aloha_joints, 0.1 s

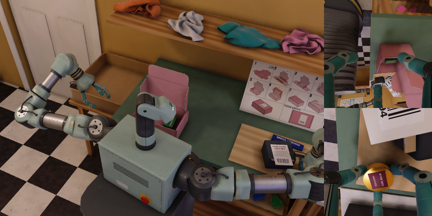R joints 100 63 -114 74 126 -93 48, 503 -519 31, 0 0 -100, 98 -20 0, 50, tips 0 -32 146, 29 16 146, -30 17 146. L joints 129 110 -102 116 161 -119 -80, 273 440 177, 23 -54 -81, 76 62 -20, 82, tips 0 49 147, 42 -24 147, -43 -25 147. Torso joints 238. Base. Camera -558 -426 1237, 61 38 -69, 54 -84 2
[2.249, 1.918, -1.773, 2.024, 2.810, -2.084, -1.388, 0.57, 0.000, 0.049, 0.147, 0.042, -0.024, 0.147, -0.043, -0.025, 0.147, 1.753, 1.108, -1.985, 1.293, 2.202, -1.616, 0.837, 0.35, 0.000, -0.032, 0.146, 0.029, 0.016, 0.146, -0.030, 0.017, 0.146, 0.238, 0.000, 0.000, 0.000]

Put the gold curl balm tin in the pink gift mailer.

[2.248, 1.918, -1.771, 2.024, 2.811, -2.085, -1.388, 0.58, 0.000, 0.049, 0.147, 0.043, -0.024, 0.146, -0.043, -0.025, 0.147, 1.901, 1.109, -1.992, 1.313, 2.304, -1.798, 0.846, 0.25, 0.000, -0.019, 0.142, 0.013, 0.008, 0.140, -0.013, 0.008, 0.141, 0.238, 0.000, 0.000, 0.000]
